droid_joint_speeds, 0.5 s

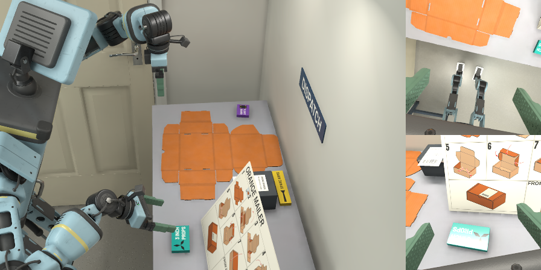R joints 62 77 -46 138 33 -54 51, 496 -295 1019, 83 18 -53, 28 -95 10, 110. L joints 138 12 -77 68 -72 115 -117, 500 63 1257, 0 0 -100, 0 -100 0, 110. Torso joints 443. Base. Camera 527 -1294 2200, 6 75 -65, 100 -8 0

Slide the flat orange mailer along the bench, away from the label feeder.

[0.46, -0.55, -0.70, -0.05, -0.64, 0.03, -0.81, 0.00, 0.00, 0.00, 0.00, 0.00, 0.00, 0.00, 0.00, 0.00, 0.000, 0.000, 0.000, 0.000]
